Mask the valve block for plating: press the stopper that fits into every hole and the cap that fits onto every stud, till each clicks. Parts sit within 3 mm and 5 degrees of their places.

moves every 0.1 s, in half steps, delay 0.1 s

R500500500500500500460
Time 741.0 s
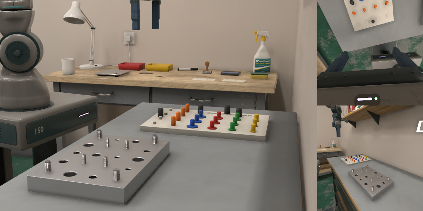C513 R489511562499600500456499410110e405430549

R503520495499498498460
R511552488498494494460
R518582481498492491460
R522598477497492490500
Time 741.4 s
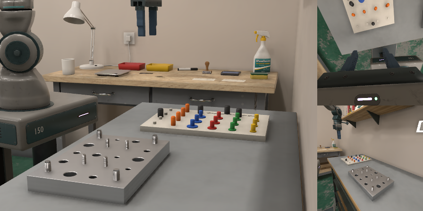C513 R490518561502600499459500409047e407430549

R523606474497492490500
R523610474497492490500
R523610474497492490500
R523608474497492490500
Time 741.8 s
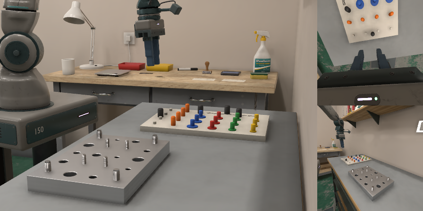C513 R495540556508600497464500407031e416432550

R522598477496492488500
R519584479496492488500
R513554487497494493500
R505524493
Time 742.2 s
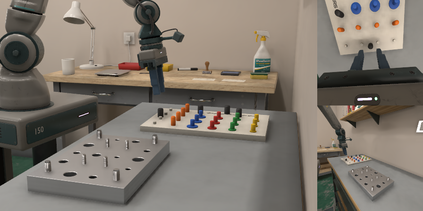C513 R499559551516599495469500405031e430435551

hold
hold
R501530502
R503560503
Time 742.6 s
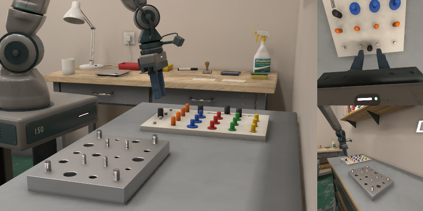C513 R499561551516599495470500405031e433436551

R501566502
R500546500
R499522498
hold
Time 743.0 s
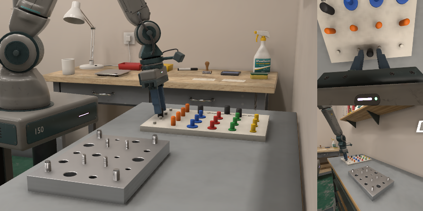C513 R500572551516599495470500405031e442440552

hold
hold
R500500500
R500500500500500500469
hold
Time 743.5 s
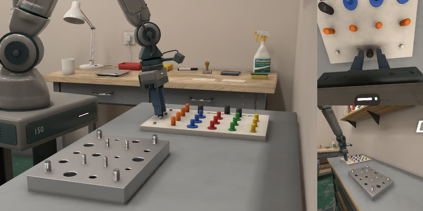C513 R500573551516599495470500405031e443441553

hold
R500500500
R500496500
R500472500
R498446494
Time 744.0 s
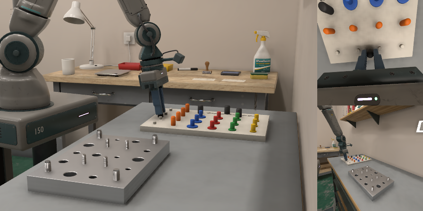C513 R500573551516599495470500405016e443440553

R485430471
R469432446
R456454420
R449480405
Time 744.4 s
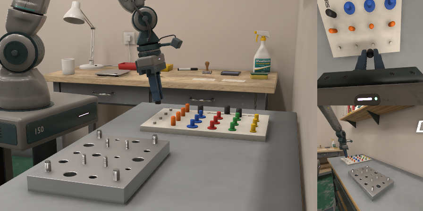C513 R497560546516599495470500405016e430435549

R445498398
R444500396
R444500396
R444500396
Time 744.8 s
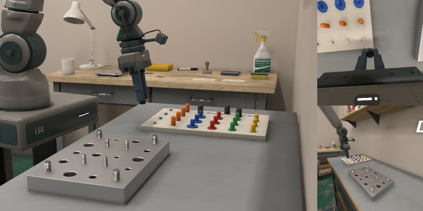C513 R486558526516599496470501405016e421433543

R444500396
R445500398
R445500398497500500500
R445500400
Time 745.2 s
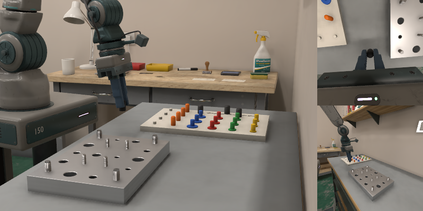C513 R475558505517599496470501405016e418432538

R451500411
R461500429
R477500459
R490500485
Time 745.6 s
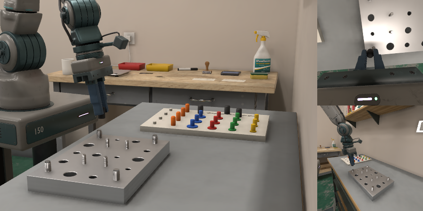C513 R465558487517598495470501405016e417433533

hold
hold
R504504505
R505508509
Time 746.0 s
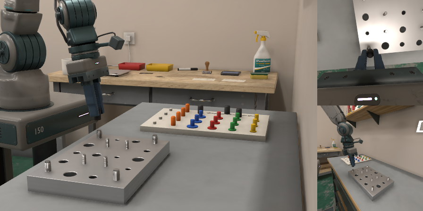C513 R464558485517598495470500405016e417433532

R503524507
R503538503
R500544500
R500540500
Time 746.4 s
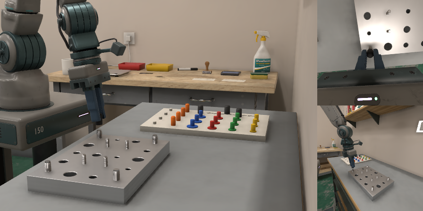C513 R464561487517598495470500405016e420434530

R498534501
R500526500
R500520500
R501518502
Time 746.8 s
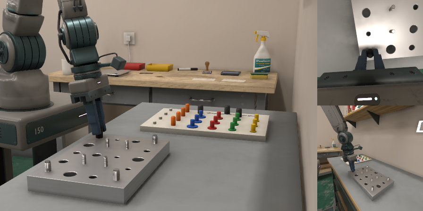C513 R464569486517598495470500405016e425436525

R501518502
R501516502
R501508502
R498498501
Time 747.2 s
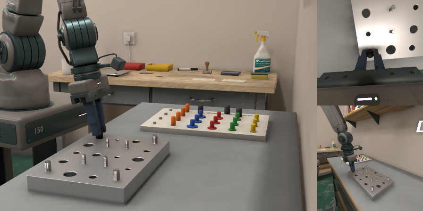C513 R464569486517598494470500405016e425436524

hold
R498496501
hold
hold
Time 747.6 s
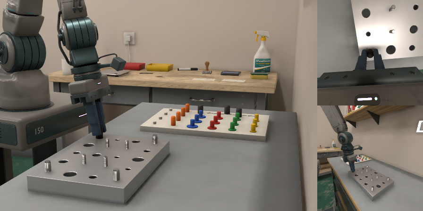C513 R464569486517598495470500405016e425436525

R498496501501500502515
hold
hold
hold
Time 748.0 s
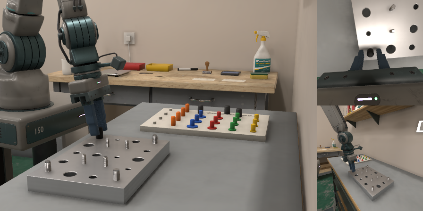C513 R464569487517598495470500405031e425436525

R503488500
R504466502
R519458518
R546474545
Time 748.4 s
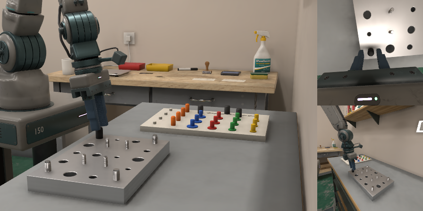C513 R465566487516599495470500405031e423435527

R570492564
R578500571
R576500572
R576500572
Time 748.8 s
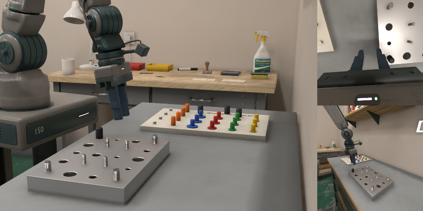C513 R477562498516599495470500405031e425435534

R578500571
R576500572e541510531
R576500572e542512536
R576500572
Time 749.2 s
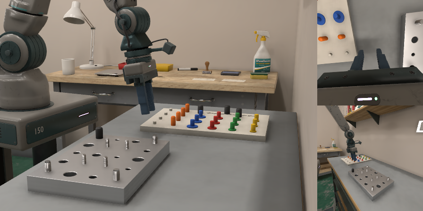C513 R494563514516599495470500405031e433436539

R570504564
R558508553
R540510537
R519506518
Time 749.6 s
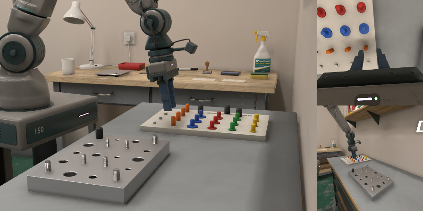C513 R506563525516599494470499405031e441440545

hold
hold
hold
hold
R498516501
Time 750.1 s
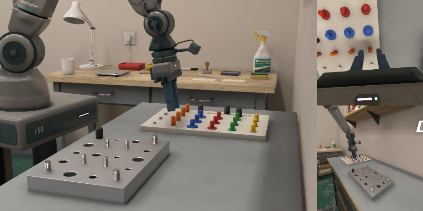C513 R509564527516599495470500405031e443440546

R498534501
R498544501
R500538500
R500522500
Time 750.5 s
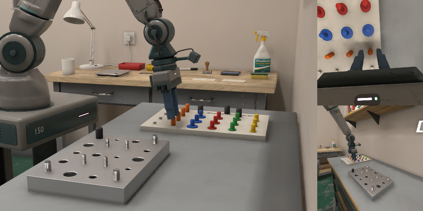C513 R509571528516599495470500405031e447443546

hold
R500500500
hold
R500500500500500500469
hold
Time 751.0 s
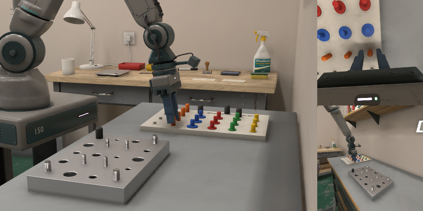C513 R509573528516599495470500405031e449444545

hold
hold
R500494500
R499472498
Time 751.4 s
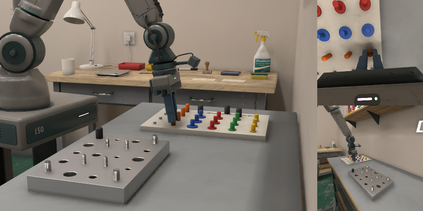C513 R509573528516599495470500405012e449444545

R497448493
R483440463
R468450428
R458470403
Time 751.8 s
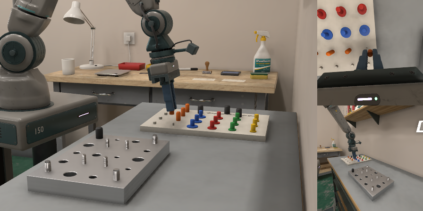C513 R507563523516598494470500405012e443440545

R454488393
R455498390
R455500390
R455500390
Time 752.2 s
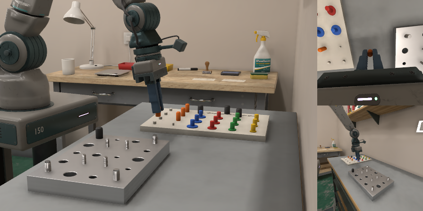C513 R499560504516599495470500405012e436438536

R453500391
R452502390
R454502393
R460504406
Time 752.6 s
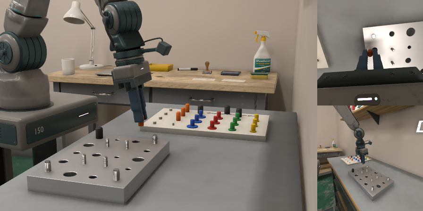C513 R488560479516599495470500405012e434439526

R468506426
R482504458
R493502485
R500500500
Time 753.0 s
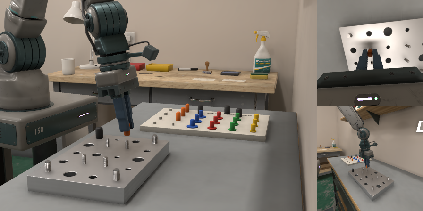C513 R482561466516599495470501405012e434441518

hold
hold
R500508500
R500516500
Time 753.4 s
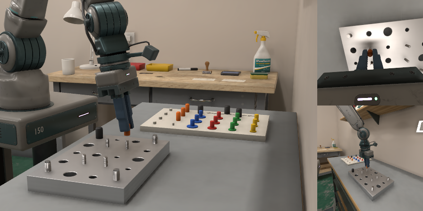C513 R482561467516599495470500405012e434441518

R500528500
R500534500
R500534500
R500528500
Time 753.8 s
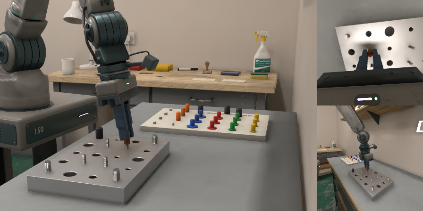C513 R482567467516599495470500405012e436443515

R502520499
R503518500
R503518500
R503516500
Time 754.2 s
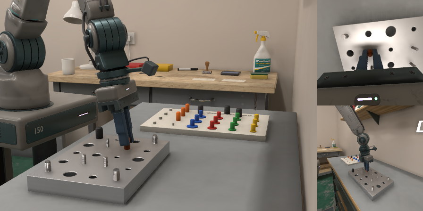C513 R482569467517598495470500405012e437445513

R502508499e507504502
R500500500
R500498500
hold
hold
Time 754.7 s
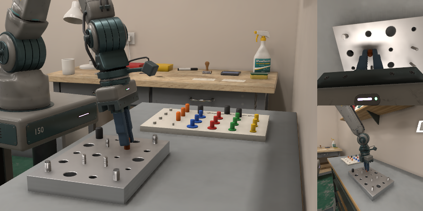C513 R482569467516599495470500405012e437445515

R500498500500500500519
hold
hold
R500498500
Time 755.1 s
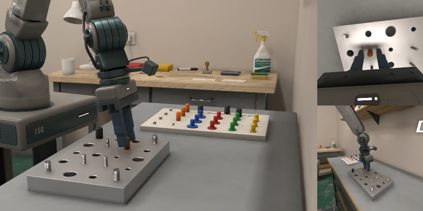C513 R482569467516599495470500405031e437444515

R501486502
R503464503
R518458519
R546474548
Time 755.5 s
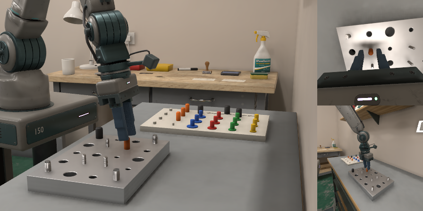C513 R483564467517598495470500405031e436443516

R571492571
R578500581
R575500580
R577500579
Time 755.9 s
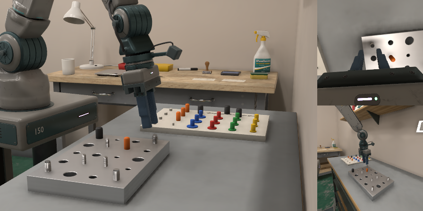C513 R496562481516599495470500405031e439442524

R577500579
R577500579
R577500579
R577500579
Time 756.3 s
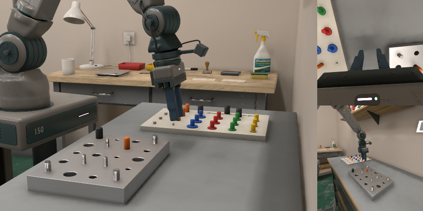C513 R510562495516599495470500405031e447444532

R575500581
R574500579
R569504573
R558510559
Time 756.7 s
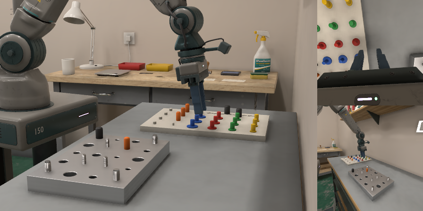C513 R528562513516599495470500405031e454448540

R538512541
R518506519
hold
hold
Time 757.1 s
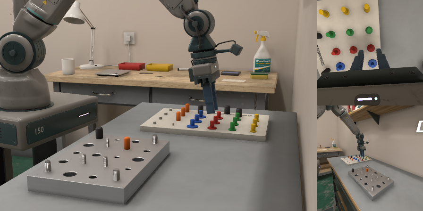C513 R535564520516599494470500405031e460451544

hold
hold
R499524498e513510503
R500548497e526520500
R502556499e527524496
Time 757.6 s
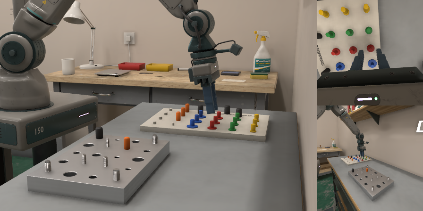C513 R534565520516599495470500405031e460452544

R502542499e521518494
R499522498e510510497
R500508500e504502499
hold
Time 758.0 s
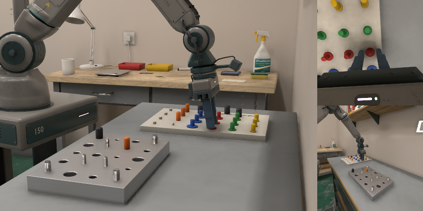C513 R535574520516599495470500405031e465456543

hold
R500500500500498500469
hold
hold
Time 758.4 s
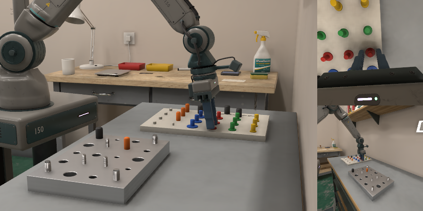C513 R535574520516599495470500405030e465456543

hold
R500496500
R500474500
R496446495
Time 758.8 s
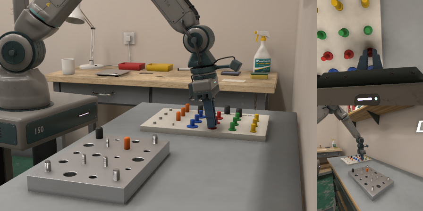C513 R535574520516599495470500404010e465455543

R478426482
R454426462
R432450442
R417478429
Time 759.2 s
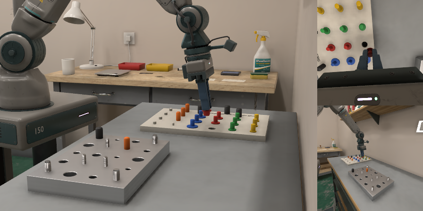C513 R529560515517598495471500404010e456448542

R410496424
R409500422500502500500
R408500425
R408500425
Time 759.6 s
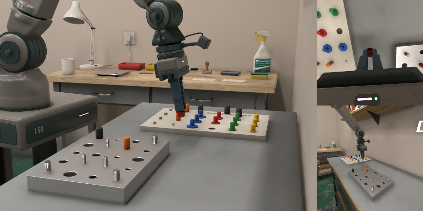C513 R510559499517598495470500405010e445442535

R410500424
R411502425
R423510436
R443518451
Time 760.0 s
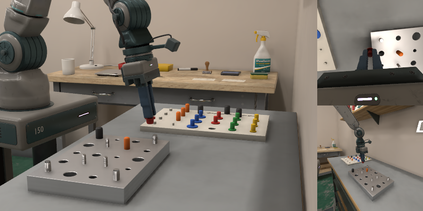C513 R492559485517598495470500405010e436439529

R469516474
R490506490
hold
hold
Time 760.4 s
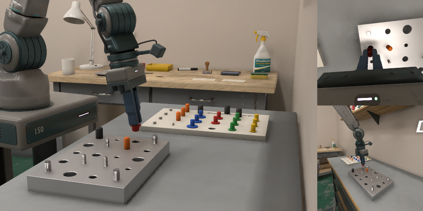C513 R486561480517598495470500405010e434439525

R500522500
R500540500e527516486
R502546499
R500536500
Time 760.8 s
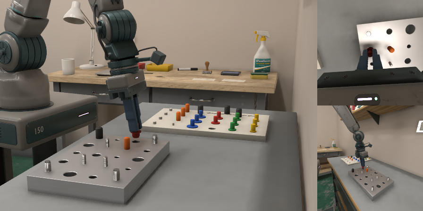C513 R486565480517598495470500405010e436441523

R498528501
R501522502
R502520499
R503524500
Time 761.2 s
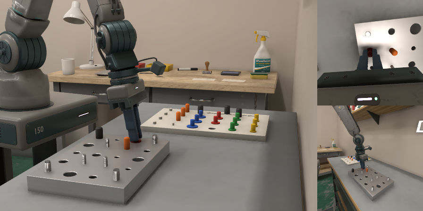C513 R486571480517598495470500405010e440443521

R503526500
R503524500
R500512500
R500498500
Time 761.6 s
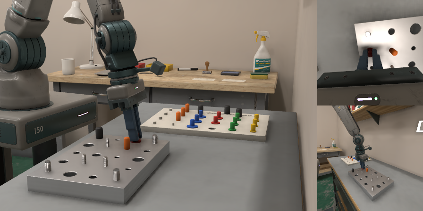C513 R486571480517598495470500405010e440443521

R500496500
hold
hold
R500496500500500500521
